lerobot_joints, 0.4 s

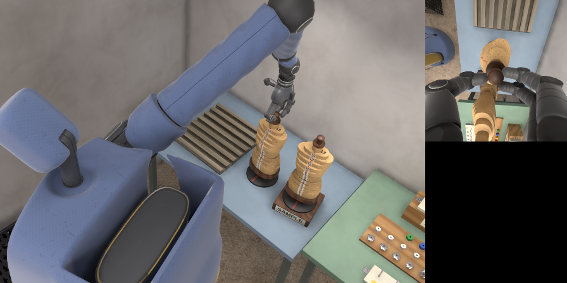R joints 37 145 -110 105 -27 27 163, -172 -914 376, 0 0 -100, -26 -97 0, 23, tips 0 -27 159, 15 20 161, -15 17 160. Torso joints 796. Base. Camera -451 440 1645, 26 -63 -73, -90 -44 7
{"j1.pos": 37.4, "j2.pos": 144.9, "j3.pos": -110.0, "j4.pos": 104.6, "j5.pos": -27.5, "j6.pos": 27.5, "j7.pos": 163.3, "grip.pos": 15, "thumb_x.pos": 0.0, "thumb_y.pos": -26.8, "thumb_z.pos": 158.8, "index_x.pos": 15.2, "index_y.pos": 19.8, "index_z.pos": 160.6, "middle_x.pos": -15.2, "middle_y.pos": 16.9, "middle_z.pos": 159.8, "t1.pos": 796.5, "forward.pos": 0.0, "left.pos": 0.0, "turn_left.pos": 0.0}

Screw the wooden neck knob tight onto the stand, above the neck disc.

{"j1.pos": 28.6, "j2.pos": 142.3, "j3.pos": -113.2, "j4.pos": 105.1, "j5.pos": -14.8, "j6.pos": 29.1, "j7.pos": 118.9, "grip.pos": 24, "thumb_x.pos": 0.0, "thumb_y.pos": -30.0, "thumb_z.pos": 158.7, "index_x.pos": 15.2, "index_y.pos": 29.6, "index_z.pos": 160.0, "middle_x.pos": -15.2, "middle_y.pos": 28.0, "middle_z.pos": 159.8, "t1.pos": 796.3, "forward.pos": -0.1, "left.pos": 0.0, "turn_left.pos": 0.0}
